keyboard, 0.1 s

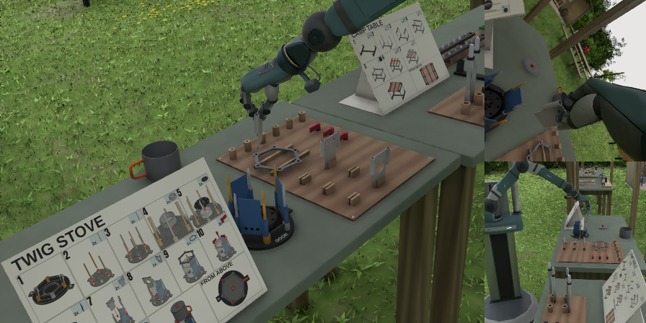R -13 509 1114, -9 95 31, -98 -13 14, 0, tips 15 40 124, 21 53 125, 4 52 125. Base. Camera 737, -5 49 87, 100 10 0

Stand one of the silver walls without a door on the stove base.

B 30 1 2.7
